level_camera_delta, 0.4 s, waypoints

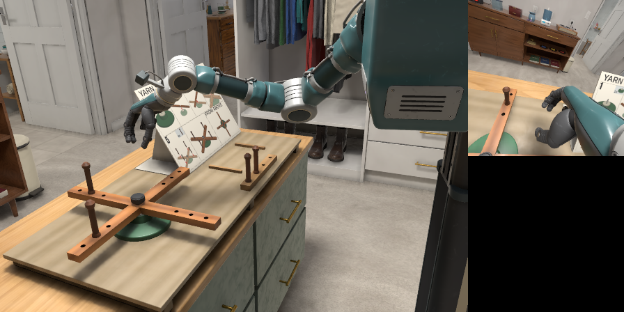R -271 399 1027, -25 94 -23, -73 -3 68, 42, tips 15 19 124, 23 76 126, 7 76 125, -10 40 66, -21 39 59. Base. Camera 619, -2 40 91, 100 4 0

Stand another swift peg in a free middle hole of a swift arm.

R659508557496506500501t500500500r500500500l500500500 B500500500
